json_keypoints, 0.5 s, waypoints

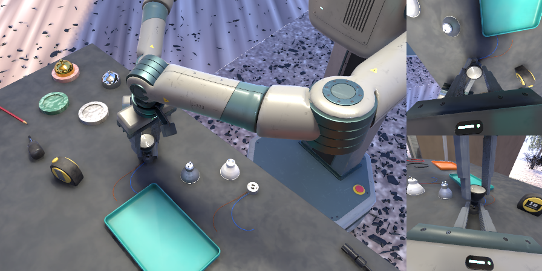R 699 -66 18, 48 82 -31, 87 -50 0, 27. L 698 -64 70, 3 -26 -97, 99 13 0, 48. Camera 896 484 763, -36 -53 -76, -83 56 0
{"right": {"points": [641.4, -165.1, 54.9, 678.3, -54.4, 18.0, 719.1, -78.0, 18.2]}, "left": {"points": [694.4, -32.9, 186.0, 732.4, -59.3, 70.1, 664.5, -68.2, 70.0]}}

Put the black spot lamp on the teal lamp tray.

{"right": {"points": [640.5, -166.9, 55.1, 666.3, -49.9, 18.2, 728.7, -86.0, 18.0]}, "left": {"points": [692.7, -21.2, 228.0, 730.6, -41.0, 112.1, 672.3, -42.3, 108.0]}}
